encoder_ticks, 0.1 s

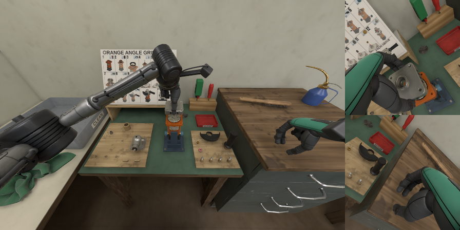R joints -24 58 49 139 66 -83 21, 378 -363 204, 0 0 -100, 100 3 0, 24, tips 15 27 125, 24 66 125, 6 66 126, -10 40 66, -22 39 59. L joints 83 20 -63 99 44 -98 64, 546 -7 241, -1 -2 -100, -100 1 1, 65, tips 14 -7 124, 24 -87 125, 6 -88 125, -10 -43 56, -22 -42 51. Torso joints 227. Base. Head 0 31. Camera 153 0 518, 77 0 -64, 0 -100 0
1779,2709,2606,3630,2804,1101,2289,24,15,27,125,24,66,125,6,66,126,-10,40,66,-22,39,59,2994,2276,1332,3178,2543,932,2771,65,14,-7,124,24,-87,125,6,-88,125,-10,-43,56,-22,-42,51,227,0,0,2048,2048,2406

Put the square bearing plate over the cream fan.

1779,2709,2607,3630,2804,1101,2289,24,15,27,125,24,66,126,7,66,126,-10,40,66,-21,39,59,2987,2279,1329,3181,2539,937,2772,51,15,-33,122,23,-75,125,6,-75,124,-10,-43,56,-22,-42,51,227,0,0,2048,2049,2406
